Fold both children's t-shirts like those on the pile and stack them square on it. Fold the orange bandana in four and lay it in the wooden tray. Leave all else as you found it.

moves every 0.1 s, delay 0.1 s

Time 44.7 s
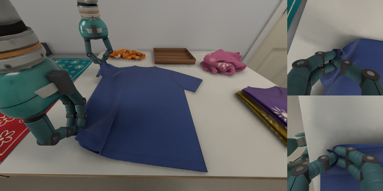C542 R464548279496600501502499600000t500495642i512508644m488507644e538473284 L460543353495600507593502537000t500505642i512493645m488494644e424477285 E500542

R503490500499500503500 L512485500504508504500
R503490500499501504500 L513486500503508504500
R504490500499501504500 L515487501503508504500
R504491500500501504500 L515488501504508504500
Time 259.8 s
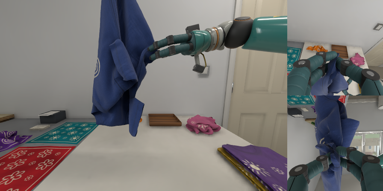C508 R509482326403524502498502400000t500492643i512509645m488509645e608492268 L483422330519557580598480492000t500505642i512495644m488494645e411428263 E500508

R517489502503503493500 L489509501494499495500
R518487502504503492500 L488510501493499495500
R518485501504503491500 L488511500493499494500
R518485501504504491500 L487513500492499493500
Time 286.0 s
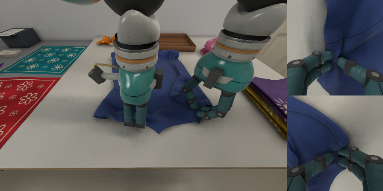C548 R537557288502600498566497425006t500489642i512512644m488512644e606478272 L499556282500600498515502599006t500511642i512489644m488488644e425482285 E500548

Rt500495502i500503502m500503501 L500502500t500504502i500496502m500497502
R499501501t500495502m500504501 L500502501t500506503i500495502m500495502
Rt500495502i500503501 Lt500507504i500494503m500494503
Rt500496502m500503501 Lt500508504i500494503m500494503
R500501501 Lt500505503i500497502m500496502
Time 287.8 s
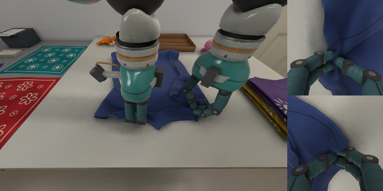C548 R537557289502600498566497425000t500494643i512508645m488507645e605479272 L499556283500600498515502599000t500508643i512492645m488491645e426482285 E500548

Rt500505498m500496499
Rt500503499i500496499m500497499
Rt500504499i500495499 L499503501
Rt500507497i500492497m500494498
Rt500508496 L500503502
Ri500491497m500493497
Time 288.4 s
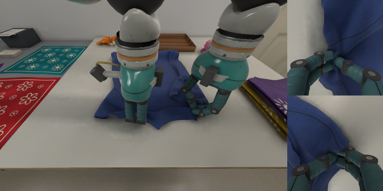C548 R536557290502600498566497425000t500494644i512507646m488506645e604479272 L499556284500600498515502599000t500508643i512492645m488491645e426482285 E500548

Rt500508496
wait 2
R500498502 L499500501
R500494502 L499496502
R500491502t500509496 L500491502t500493497
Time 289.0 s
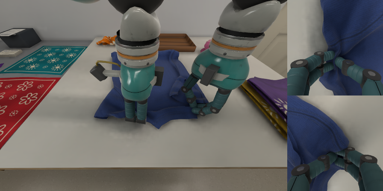C548 R536556290502600498566497425000t500494643i512507646m488505645e605478272 L499555284500600498515502599000t500508643i512492644m488491645e426481285 E500548

R500489502 L500488502i500505498m500506498
R500490501 L500490501
R500492501 L500492501
R500496501i500491496
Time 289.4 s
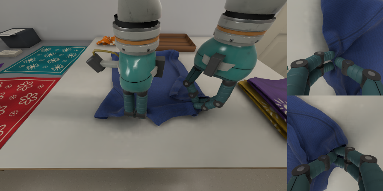C548 R536552291502600498566497425000t500494644i512507646m488505645e605476273 L499551285500600498515502599000t500508643i512492644m488491645e425479286 E500548

Lt500493497
R500500500 L500500500m500506498
hold
Li500506498
hold
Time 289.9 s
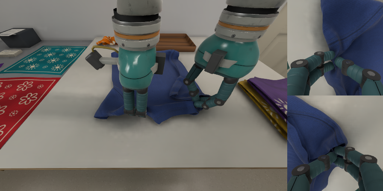C548 R536551291502600498566497425000t500494644i512507646m488505645e605475273 L499551285500600498515502599000t500508643i512492645m488491645e425479286 E500548

hold
R500500499 Lt500492497m500507497
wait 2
R500501500 Li500506498
hold
R500498500500501500500 L500498501
R499492501500503501500 L499492503500499499500t500492496
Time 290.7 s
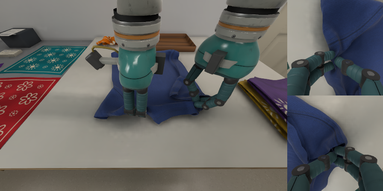C548 R536551291502600498566497425000t500494644i512507646m488505645e605475273 L499550285500600498515502599000t500507644i512492645m488491645e425478286 E500548

R499487503501504502500 L498487504501498498500m500508497
R499485503502505502500 L498485505502498498500
R498482503502507502500 L498482507502498498500
R498479504502508503500 L498479508502497498500i500507497
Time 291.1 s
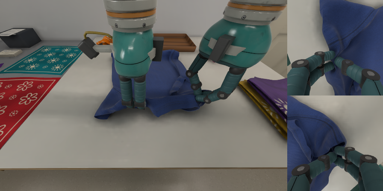C548 R536545292499600500561501420000t500494644i512507646m488505645e606473272 L498545287502600500512500599000t500507643i512492645m488492645e423476286 E500548

R498478505502508503500 L497478508502497498500
R498478504502508503500 L497478508503497497500
R498479504502508503500 L498480507503497497500
R498482504502507503500e504488498 L498481507502497498500
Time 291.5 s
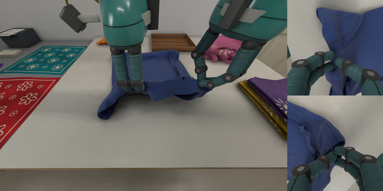C548 R535535294495600504550506414000t500494644i512507646m488505645e609468271 L497535291506600504508495600000t500507644i512493645m488492645e419471286 E500548

R499484503501506503500 L498484506501498498500
R499486503501505502500 L498486505501498498500
R499491502501504501500 L499491503501499499500
R499496501 L500496501
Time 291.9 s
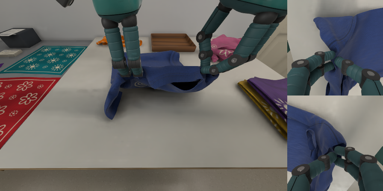C548 R534528295492599507542510410000t500494644i512507646m488505645e610464270 L496528293509599506504493600000t500507644i512493645m488492645e416467285 E500548

L500499500
hold
R500500500
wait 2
R499493505501501501500 L498493506501500500500
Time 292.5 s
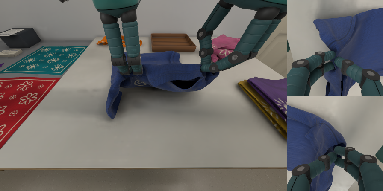C548 R534528295491599507541510409000t500494644i512507646m488505645e610464270 L496528293509599507504493600000t500507644i512493645m488492645e416466285 E500548

R497486511501502501500 L497486512501499500500
R497482513501502500500 L496482514501499500500
R497482513501502500500 L496482514501500500500
R496480514501502501500 L497481515502500499500e497485499
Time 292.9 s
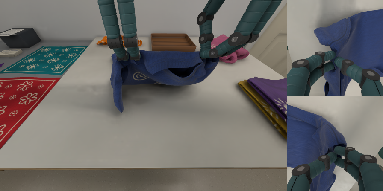C548 R533522300491599509539512408000t500494644i512507646m488505645e609461271 L495522298509599508503491600000t500507644i512493645m488492645e415463285 E500548

R496479514501503501500 L496480516502499499500
R496478515502503500500 L495477517502499500500
R495476516502503500500 L495475517502499500500
R495473517502503501500 L495473519502499500500
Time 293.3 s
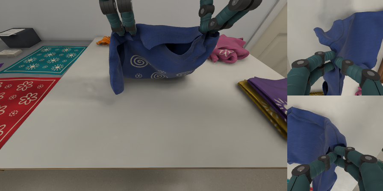C548 R531512307490599511535514407000t500494644i512507646m488505645e607457273 L493512305510599511502488599000t500507644i512493645m488492645e414457285 E500548

R495471518502504501500 L495472520502499500500
R495469519502504501500 L495470520502499499500
R494468519502504501500 L494467520503499499500
R494466519502504501500 L493466521
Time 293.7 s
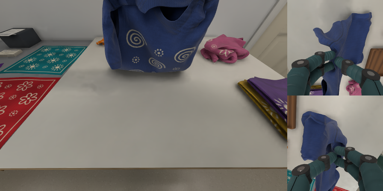C548 R529499315489598515529517406000t500495644i512507646m488505645e603451275 L491499314510598514501486599000t500507644i512493645m488492645e414451284 E500548

R494465519503504500500m500494498 L493464520503499500500
R494464519505504500500 L494464520505499500500
R495463518506503501500 L494463519506500500500
R495463517506502501500 L494462518507500500500
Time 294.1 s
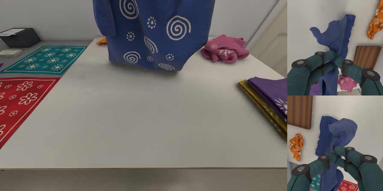C548 R526483323490597521523523405000t500494644i512507646m488505645e597444277 L488483323511597520500480598000t500507644i512493645m488492645e415443283 E500548

R494464517507502501500m500494497 L493463517507499500500
R494464516507502500500 L493464517507499500500
R495465515506502500500 L494465516507500500500
R495466514506502501500 L495466515506500500500
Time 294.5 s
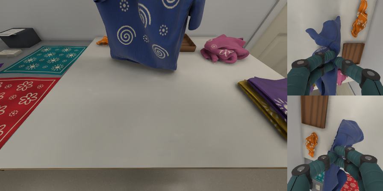C548 R524466331490595530520532407000t500494644i512507646m488505645e591437278 L486467331511595530499470595000t500507644i512493645m488492645e416436281 E500548

R496468513506502501500 L495467514506500500500
R496470512505502500500 L496469512506500500500
R496472511505502500500 L495471510505499500500
R496474510505501501500 L495473510505499501500
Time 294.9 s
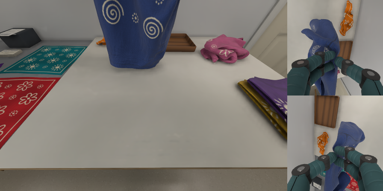C548 R522452337490592538517539409000t500494644i512507646m488505645e585430277 L484453337511592538499462593000t500507644i512493645m488492645e418430279 E500548

R497475509505501501500 L496475509505500501500
R498477508504501500500 L497477508504500500500
R497479507504501500500 L497478507504500500500
R497479507504501500500 L497479507504500500500
